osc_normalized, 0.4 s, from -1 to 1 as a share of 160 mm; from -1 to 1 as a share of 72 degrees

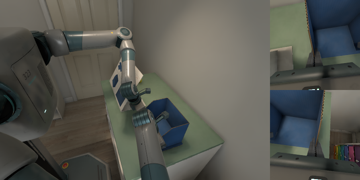R 567 -146 842, 46 1 -89, 2 -100 0, 2. L 565 54 841, 46 1 -89, 2 -100 0, 2. Base. Camera 317 -427 1432, 26 76 -59, 95 -30 2

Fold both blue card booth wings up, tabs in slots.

[0.001, 0.000, 0.062, 0.000, 0.000, 0.000, 0.94, 0.001, -0.003, 0.059, 0.000, 0.000, 0.000, 0.93, 0.000, 0.000, 0.000]
